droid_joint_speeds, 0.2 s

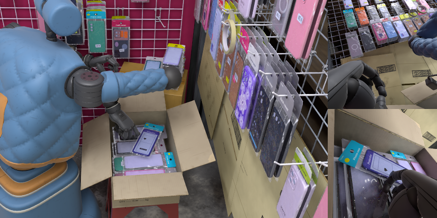R joints 107 21 -128 135 -110 96 23, 372 -192 554, 0 7 -100, 13 -99 -7, 29, tips 17 15 108, 27 77 108, 6 44 74, -13 40 66. L joints 36 40 -41 130 60 -18 -2, 497 6 729, 23 -79 -57, -46 43 -78, 0, tips 17 -39 107, 24 -50 109, 6 -44 71, -13 -40 63. Torso joints 93. Camera -500 -1155 1684, 61 52 -60, 68 -73 6

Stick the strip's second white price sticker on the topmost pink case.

[0.00, 0.00, 0.00, 0.00, 0.00, 0.00, 0.00, 0.73, 0.000, 0.013, 0.000, 0.000, -0.016, 0.006, 0.000, 0.000, 0.000, 0.000, 0.000, 0.000, 0.00, 0.00, 0.00, 0.00, 0.00, 0.00, 0.00, 1.00, 0.000, 0.000, 0.000, 0.000, 0.000, 0.000, 0.000, 0.000, 0.000, 0.000, 0.000, 0.000, 0.000]
